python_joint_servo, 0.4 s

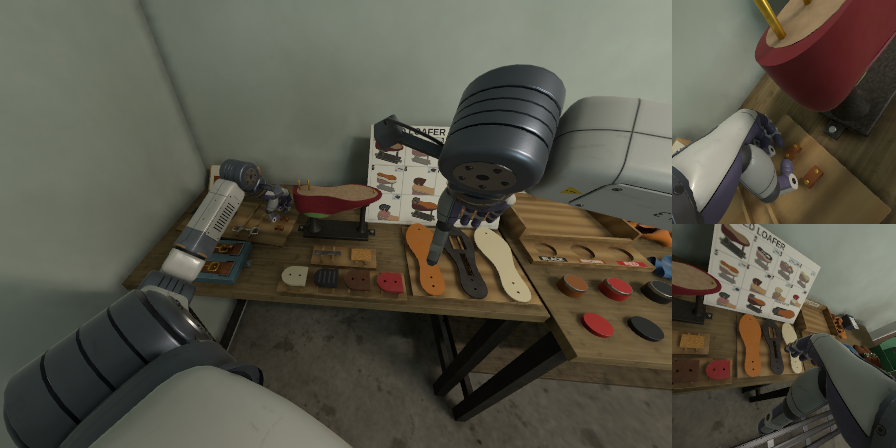R joints 110 7 -83 107 -104 100 -82, 443 84 263, 0 0 -100, 100 0 0, 96, tips 15 -12 123, 21 106 124, 4 106 125, -13 107 122, -28 104 102. L joints 6 49 24 93 49 -81 -5, 490 568 20, -5 -2 -100, -99 -15 5, 10, tips 17 -29 106, 18 -65 108, 6 -43 74, -10 -40 66, -21 -39 59. Torso joints 593. Base. Head 38 42. Camera 116 52 532, 59 46 -66, 61 -79 0
right.servo_j([1.924, 0.125, -1.442, 1.874, -1.823, 1.740, -1.433])
right.gripper.move(0.096)
right.move_thumb(0.015, -0.012, 0.123)
right.move_index(0.021, 0.106, 0.124)
right.move_middle(0.004, 0.106, 0.125)
right.move_ring(-0.013, 0.107, 0.122)
right.move_little(-0.028, 0.104, 0.102)
left.servo_j([0.101, 0.847, 0.411, 1.625, 0.858, -1.417, -0.081])
left.gripper.move(0.010)
left.move_thumb(0.017, -0.029, 0.106)
left.move_index(0.018, -0.065, 0.108)
left.move_middle(0.006, -0.043, 0.074)
left.move_ring(-0.010, -0.040, 0.066)
left.move_little(-0.021, -0.039, 0.059)
torso.move(0.593)
base.move(0.000, 0.000, 0.000)
head.move(0.662, 0.725)

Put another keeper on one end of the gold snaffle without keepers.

left.servo_j([0.088, 0.831, 0.405, 1.613, 0.848, -1.389, -0.092])
left.gripper.move(0.011)
left.move_thumb(0.018, -0.028, 0.106)
left.move_ring(-0.010, -0.040, 0.065)
